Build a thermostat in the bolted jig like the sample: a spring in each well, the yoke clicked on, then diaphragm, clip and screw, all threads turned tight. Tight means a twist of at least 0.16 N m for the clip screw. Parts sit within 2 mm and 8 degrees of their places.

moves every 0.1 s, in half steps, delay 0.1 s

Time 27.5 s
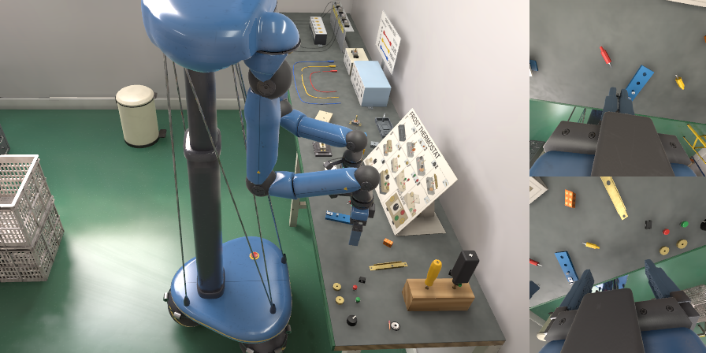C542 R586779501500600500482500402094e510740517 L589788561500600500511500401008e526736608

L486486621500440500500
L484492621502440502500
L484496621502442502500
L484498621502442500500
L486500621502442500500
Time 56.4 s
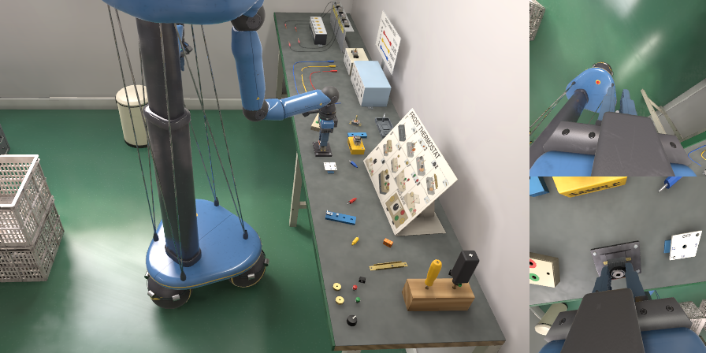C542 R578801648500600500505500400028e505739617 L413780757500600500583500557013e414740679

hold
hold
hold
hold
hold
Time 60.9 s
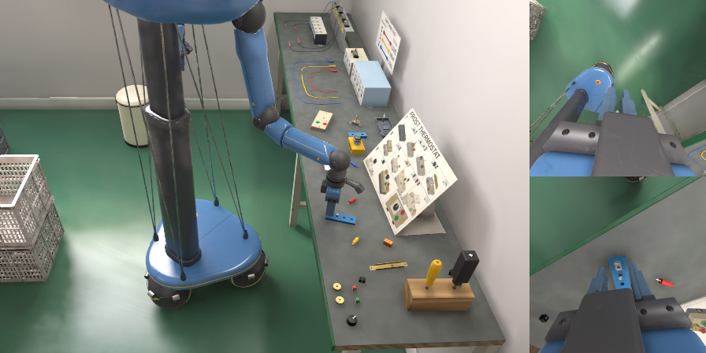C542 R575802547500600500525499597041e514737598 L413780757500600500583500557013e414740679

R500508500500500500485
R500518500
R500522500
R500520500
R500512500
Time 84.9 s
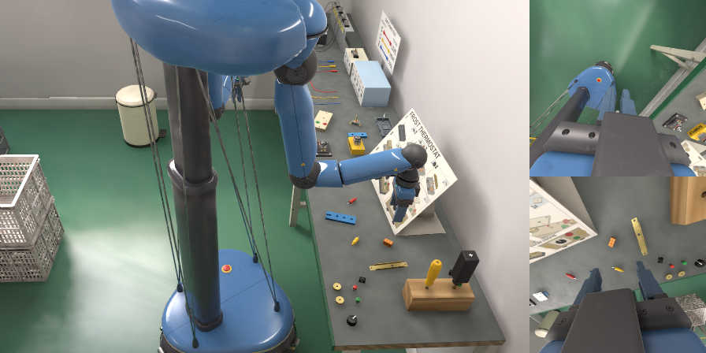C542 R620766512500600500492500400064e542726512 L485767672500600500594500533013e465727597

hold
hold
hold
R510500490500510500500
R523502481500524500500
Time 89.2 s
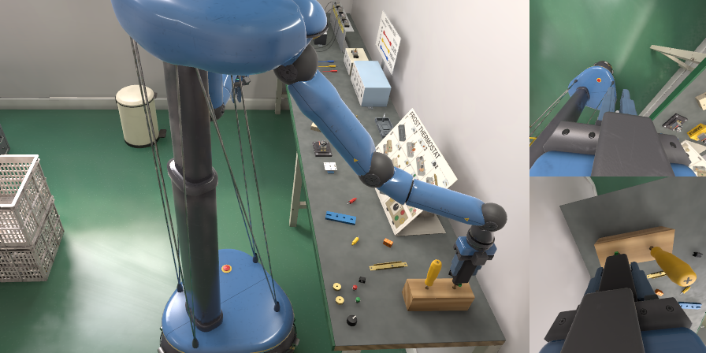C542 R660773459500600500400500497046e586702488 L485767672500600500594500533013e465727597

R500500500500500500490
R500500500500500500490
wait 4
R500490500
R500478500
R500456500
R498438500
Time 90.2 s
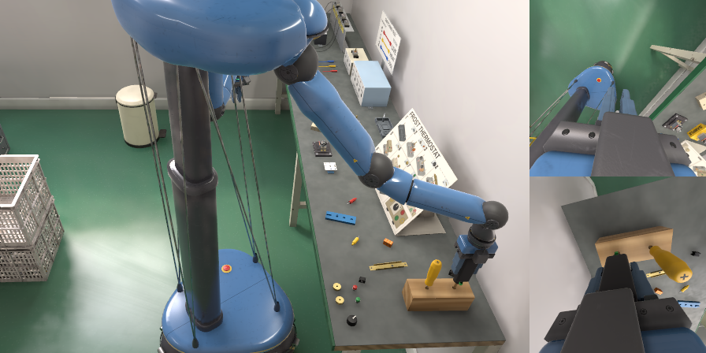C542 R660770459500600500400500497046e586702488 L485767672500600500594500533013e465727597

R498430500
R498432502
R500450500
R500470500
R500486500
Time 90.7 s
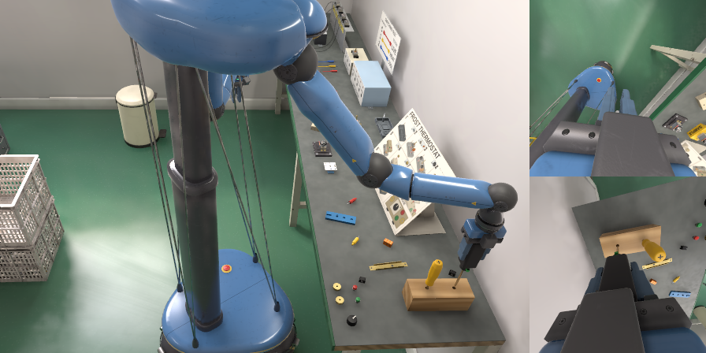C542 R659755459500600500400500497046e585703489 L485767672500600500594500533013e465727597

R500494500
hold
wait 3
R498496502
hold
hold
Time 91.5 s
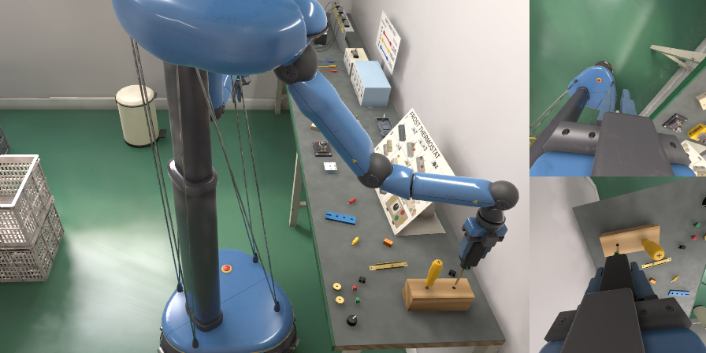C542 R659754459500600500400500497046e585702489 L485767672500600500594500533013e465727597

hold
R497494514500494500500
R491490532500486500500
R482488561500476500500
R471488585500466500500
R458498600498460500500
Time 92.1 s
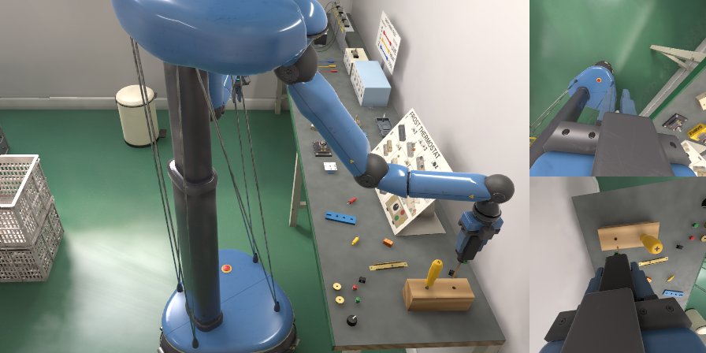C542 R658753466500600500401500487046e583706493 L485767672500600500594500533013e465727597

R446510604500460500500
R438520604500460502500
R436524600500460502500
R436524600502460502500
R438522602502460500500
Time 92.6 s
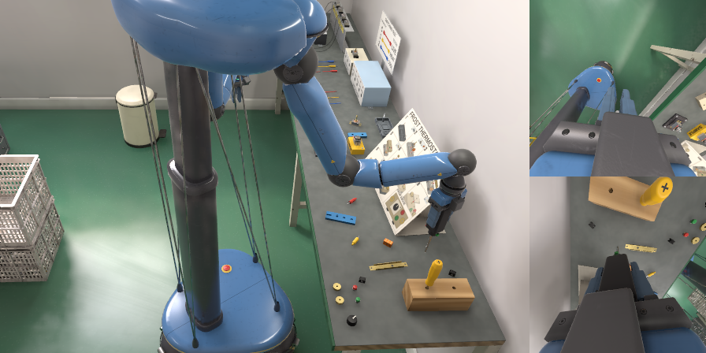C542 R643756495500600499413500450046e567718506 L485767672500600500594500533013e465727597

R440520604500462500500
R442516606500462500500
R448510610502460500500
R454506614502460502500
R460504616500460502500
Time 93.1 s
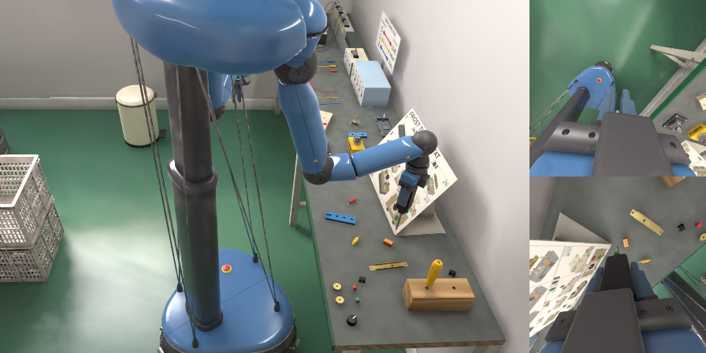C542 R627761524501600500438500422046e551724515 L485767672500600500594500533013e465727597

R462502615500460500500
R460498616502460500500
R458496616502462500500
R458496616502462500500
R456494616502460500500
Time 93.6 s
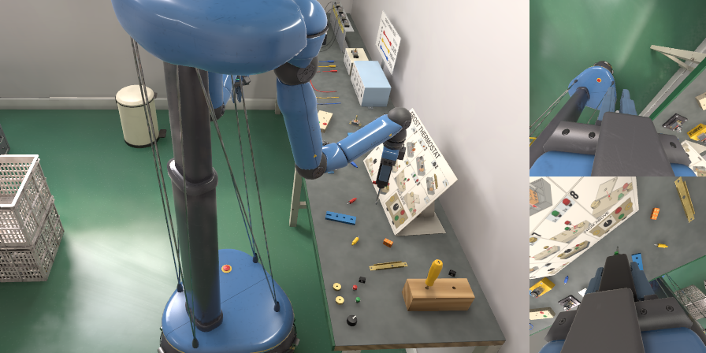C542 R616762556500600499471500404046e547725522 L485767672500600500594500533013e465727597

R456494616500460502500
R456494616500460502500
R454492616502460500500
R454492616502460500500
R454492614502460500500
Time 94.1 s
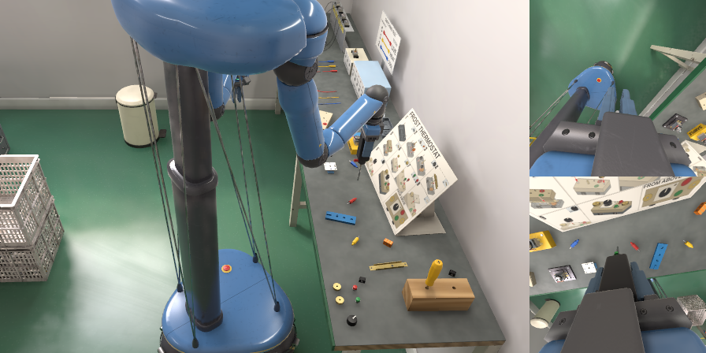C542 R604761587500600499510499400046e549722533 L485767672500600500594500533013e465727597

R454492614502460500500
R454492616500460500500
R454490616500460500500
R454490616502462500500
R454490614502462502500
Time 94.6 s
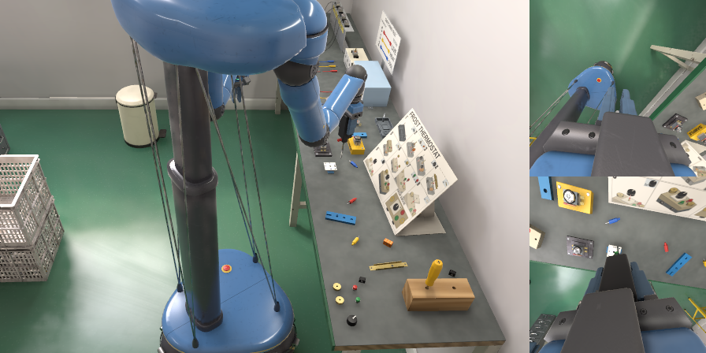C542 R592760619500600499547499412046e551715552 L485767672500600500594500533013e465727597

R458490606502464500500
R463490593502468500500
R472492567500476500500
R483492541500486500500
R495494518502494500500
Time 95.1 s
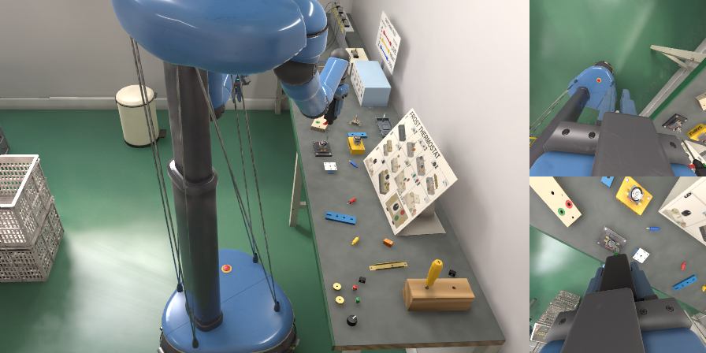C542 R581759645500600499572499430046e551702571 L485767673500600500594500533013e465727597

R500496506
hold
hold
R496500500
R494502502
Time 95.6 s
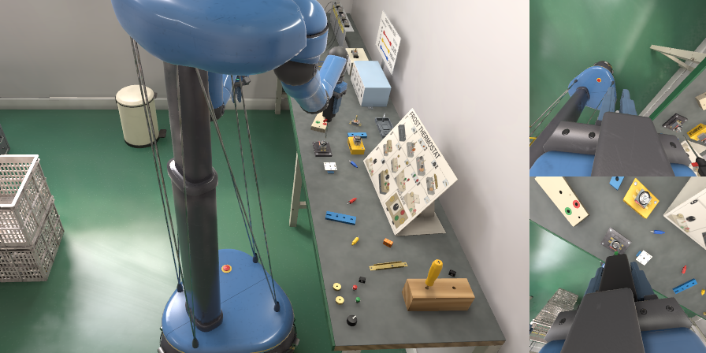C542 R580758647500600500573500432046e551700573 L485767672500600500594500533013e465727597

R492504502
R494504500
hold
hold
hold
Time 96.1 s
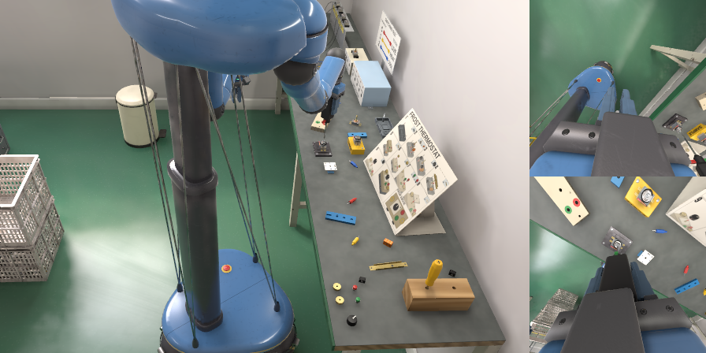C542 R579760648500600500573500432046e550700573 L485767672500600500594500533013e465727597

R498498500
hold
R498502500
R500508500
R500510500
R500510498
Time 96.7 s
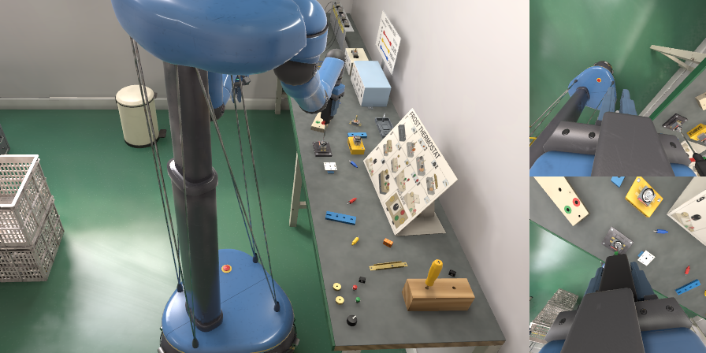C542 R579762648500600500573500432046e550700573 L485767672500600500594500533013e465727597

R500510498
R500514500
R500516500
hold
R502518498
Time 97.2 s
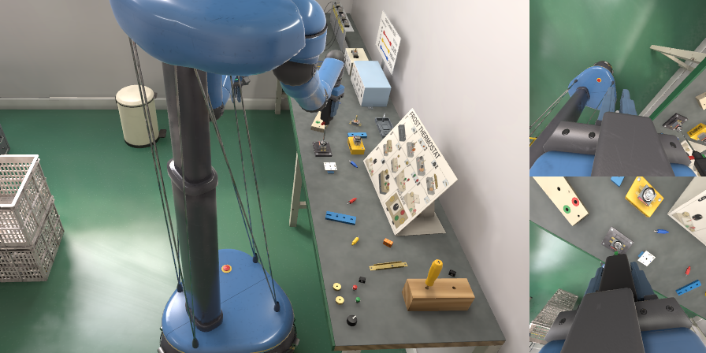C542 R579762648500600500573500432046e551699574 L484767672500600500594500533013e465727597

hold
hold
R500518498
hold
hold
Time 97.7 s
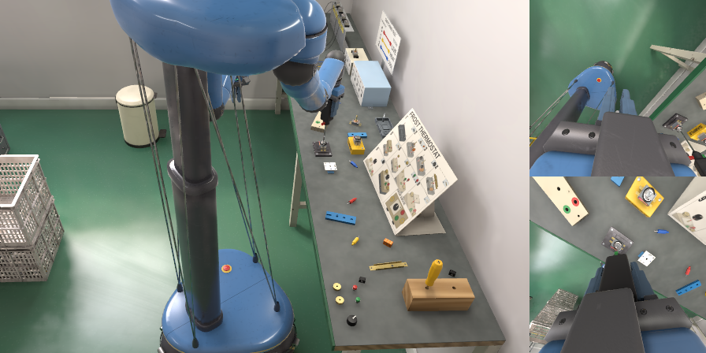C542 R579763648500600500573500432046e551699574 L484767672500600500594500533013e465727597

hold
hold
hold
hold
R500518498
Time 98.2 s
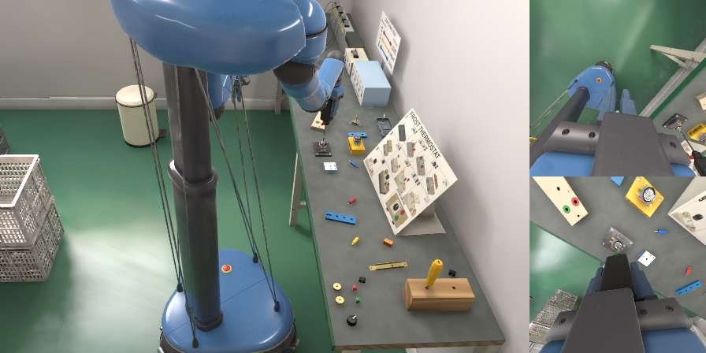C542 R579763648500600500573500432046e551699574 L484767672500600500594500533013e465727597

hold
hold
hold
hold
R502518498
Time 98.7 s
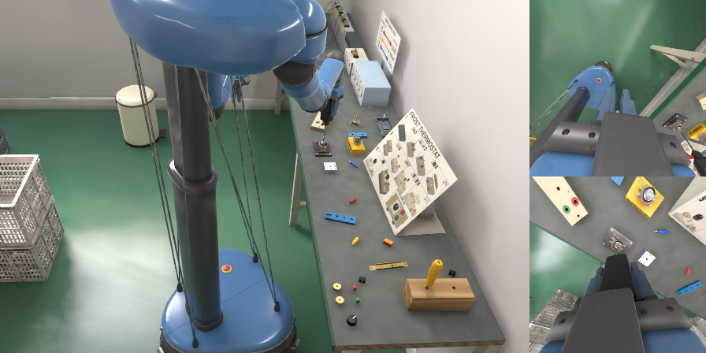C542 R579763648500600500573500432046e551699574 L484767672500600500594500533013e465727597

hold
hold
hold
R500518498
hold
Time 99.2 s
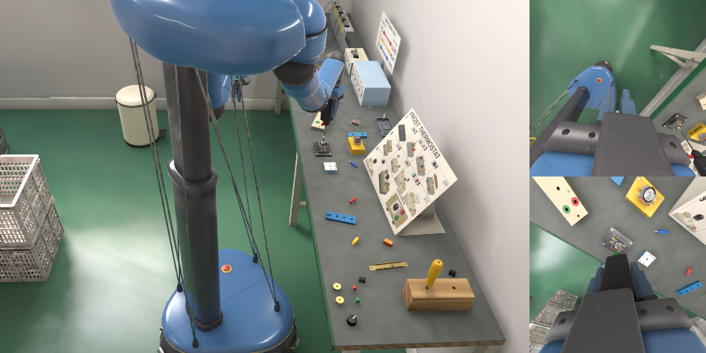C542 R579763648500600500573500432046e551699574 L484767672500600500594500533013e465727597

hold
hold
hold
R502518498
hold
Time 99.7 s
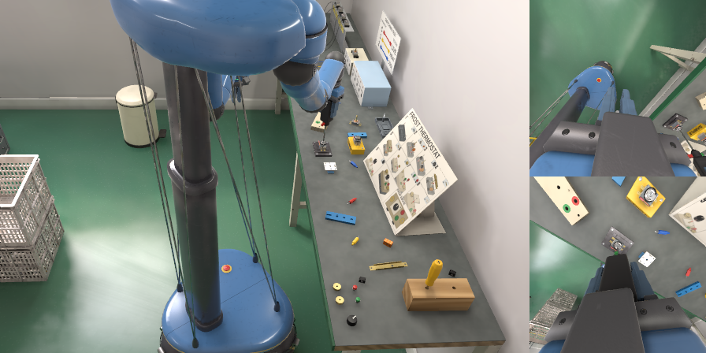C542 R579764648500600500574500433046e551699573 L484767672500600500594500533013e465727597

R502518498500504500500
hold
hold
R500510498
R500502498500504500500
R502500498500496500500
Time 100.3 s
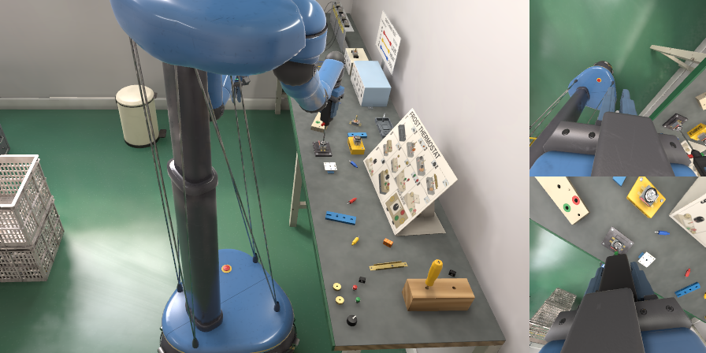C542 R579764648500600500575500434046e551699573 L484767672500600500594500533013e465727597

R502496498500490500500
R500492498500492500500
R500484498
R498472500
R498464500
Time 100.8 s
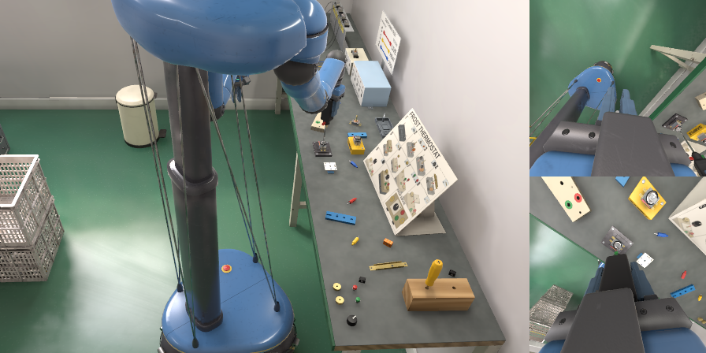C542 R579761648500600500578500438046e551700573 L485767672500600500594500533013e465727597

R500476500
R500492500
hold
R500496500
R500496496
R505498486500504500500
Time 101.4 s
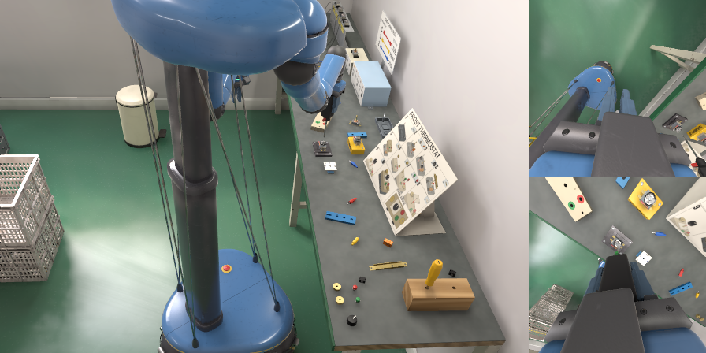C542 R579758648500600500578500438046e550700573 L485767672500600500594500533013e465727597

R513500470500512500500
R524502441500522500500
R535502415500530500500
R542504396500536500500
R546504388500540500500
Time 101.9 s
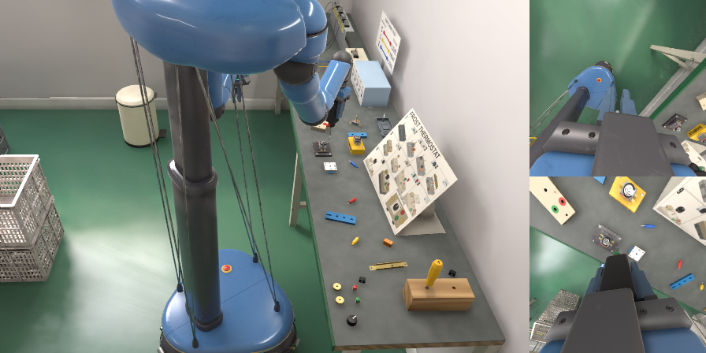C542 R584758636500600500568500426046e551708563 L485767673500600500594500533013e465727597

R546506386498542500500
R548506386498542500500
R548504388498540500500
R548504388498540500500
R548504386500542500500
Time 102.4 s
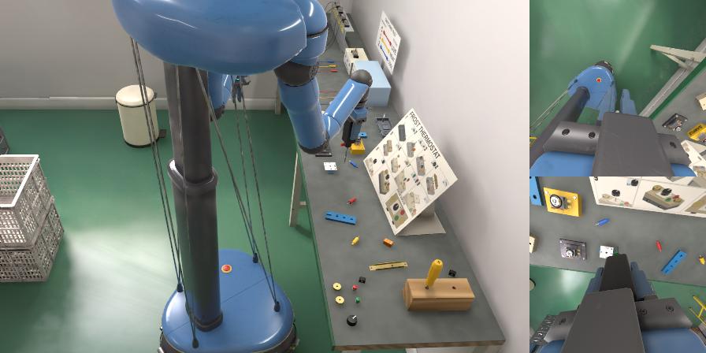C542 R597760604500600500535500406046e550719542 L485767672500600500594500533013e465727597

R548504386500542500500
R548504386498542498500
R550504386498542498500
R550502386498542500500
R548502386498542500500
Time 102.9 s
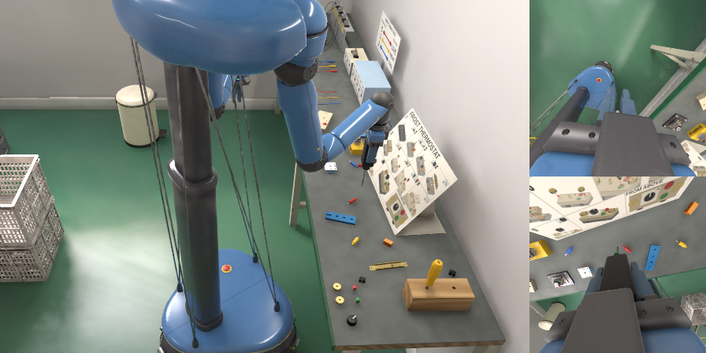C542 R610761573500600500495500400046e547724527 L485767672500600500594500533013e465727597

R546500386500540500500
R542500384500540500500
R540498382498542498500
R540496382498542498500
R542494382498542500500
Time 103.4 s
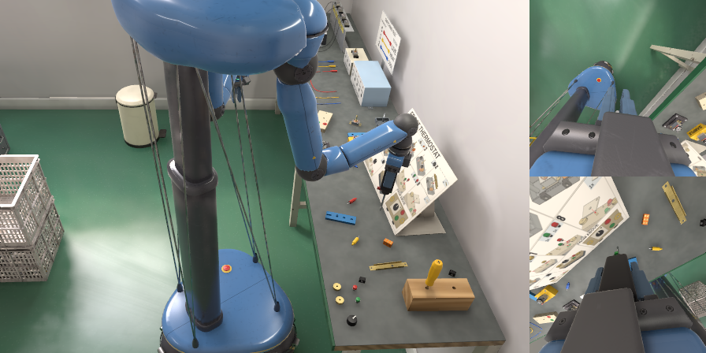C542 R621762541500600501457500410046e547725518 L485767672500600500594500533013e465727597

R546492384498540500500
R552488388498540500500
R558482392500540500500
R564476394500540500500
R566474396498540500500
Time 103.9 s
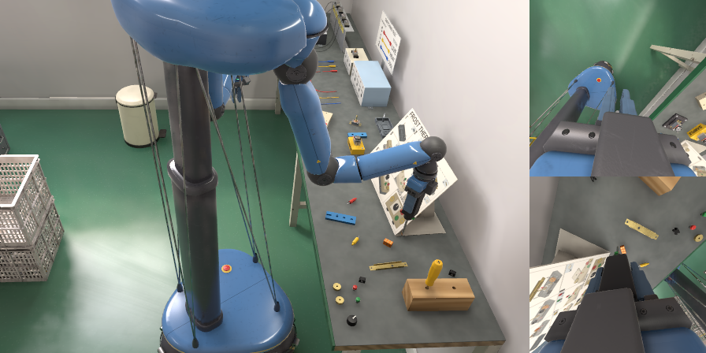C542 R634760510500600501426500433046e557722511 L485767672500600500594500533013e465727597

R566472398498540498500
R566470398498540498500
R564472396500542500500
R560476394500542500500
R548488396498542498500
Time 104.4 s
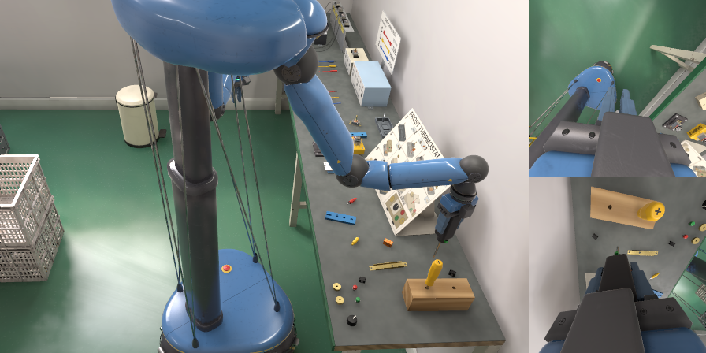C542 R651753481499600500406499466046e576712500 L485767672500600500594500533013e465727597

R535500407498538498500
R522504431500528498500
R512502458500518498500
R505500482
R500498496498502500500
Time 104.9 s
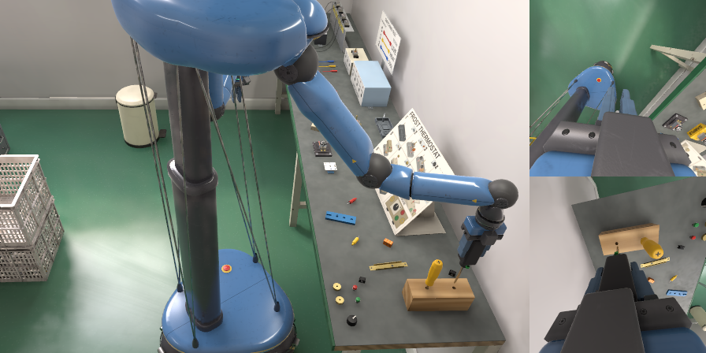C542 R659754459500600501400500496046e585703489 L485767672500600500594500533013e465727597

hold
R500496502
R500498500
R500510500
R498526500
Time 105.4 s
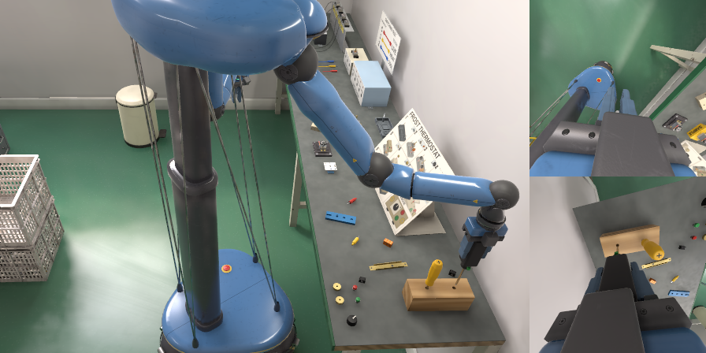C542 R660754459500600500400500497046e586702489 L485767672500600500594500533013e465727597

R498544500
R500558500
R500558500
R498550500
R498536502
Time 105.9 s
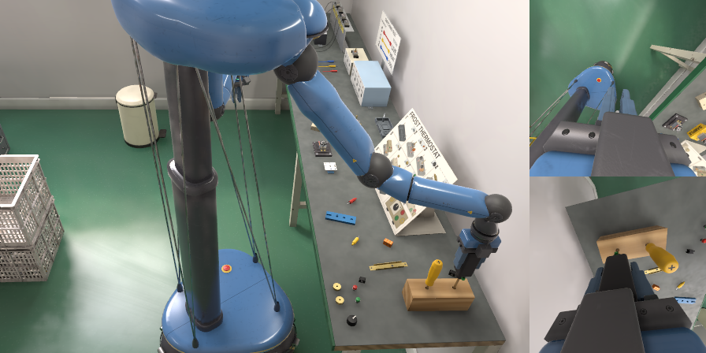C542 R660767459500600500400500497046e586702489 L485767672500600500594500533013e465727597

R498522502
R498508500
hold
hold
R500498500500500500520
